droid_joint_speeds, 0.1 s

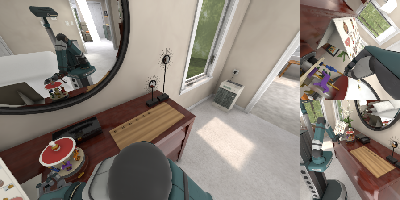R joints -80 28 128 -66 -88, 201 587 148, 74 68 -2, -68 74 3, 0, tips 14 39 125, 18 50 125, 6 43 74. Torso joints 489. Base. Camera 27 173 675, 80 0 -60, 0 -100 0

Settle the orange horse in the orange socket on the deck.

[0.06, 0.08, -0.17, 0.09, 0.00, 1.00, 0.000, 0.000, 0.000, 0.000, 0.000, 0.000, 0.000, 0.000, 0.000, 0.000, 0.000, 0.000, 0.00]
